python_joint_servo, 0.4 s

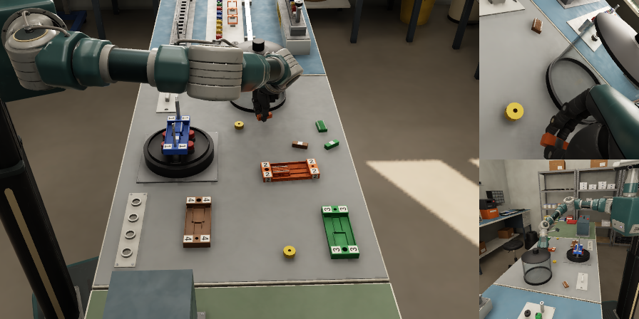R joints 94 36 -119 81 -45 41 115, 572 -71 51, 0 0 -100, 11 99 0, 9, tips 15 31 124, 24 54 125, 6 56 125, -10 41 57, -22 41 52. Torso joints 735. Base. Camera 106 -1089 832, 28 71 -65, 93 -37 0
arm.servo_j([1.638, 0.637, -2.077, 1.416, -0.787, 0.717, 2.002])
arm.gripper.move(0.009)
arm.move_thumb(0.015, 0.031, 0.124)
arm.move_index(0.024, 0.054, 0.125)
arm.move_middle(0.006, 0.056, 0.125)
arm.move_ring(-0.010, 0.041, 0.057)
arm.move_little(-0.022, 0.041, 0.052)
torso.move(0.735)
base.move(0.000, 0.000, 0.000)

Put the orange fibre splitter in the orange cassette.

arm.servo_j([1.566, 0.559, -1.971, 1.123, -0.701, 1.207, 1.438])
arm.gripper.move(0.000)
arm.move_thumb(0.017, 0.049, 0.119)
arm.move_index(0.022, 0.044, 0.122)
arm.move_middle(0.006, 0.049, 0.121)
arm.move_ring(-0.011, 0.042, 0.057)
arm.move_little(-0.022, 0.042, 0.051)
